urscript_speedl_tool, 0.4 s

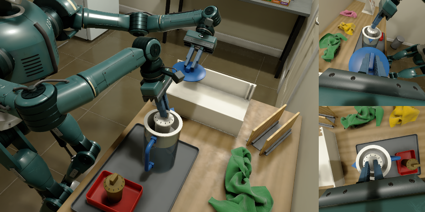R 60 567 603, 31 94 -14, -39 -1 -92, 12. L 150 529 811, -37 56 -75, -90 0 44, 15. Base. Camera 819, 5 67 74, 100 -8 0

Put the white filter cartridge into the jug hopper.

speedl(in_tool([-0.050, -0.001, 0.133, 0.00, 0.00, 0.00]), a=5) # right
rq_move(254) # right
speedl(in_tool([0.000, 0.000, 0.000, 0.00, 0.00, 0.00]), a=5) # left
rq_move(255) # left
set_base([0.000, 0.000, 0.000])
